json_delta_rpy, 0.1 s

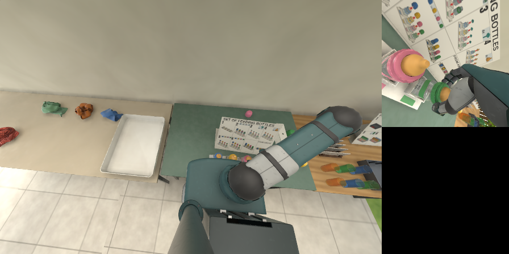R 260 -312 130, -28 -41 -87, 95 -27 -18, 53, tips 15 13 125, 24 82 126, 6 81 126. Base. Camera 4 179 1037, 46 4 -88, 9 -100 0

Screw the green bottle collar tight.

{"arm": {"position": {"x": 0.4, "y": -1.4, "z": -0.7}, "rotation": {"roll": 5.4, "pitch": -1.9, "yaw": -8.4}, "grip": 0.47, "thumb": {"thumb_x": 0.1, "thumb_y": 2.2, "thumb_z": 0.0}, "index": {"index_x": 0.0, "index_y": -1.9, "index_z": 0.0}, "middle": {"middle_x": 0.0, "middle_y": -2.4, "middle_z": 0.0}}}
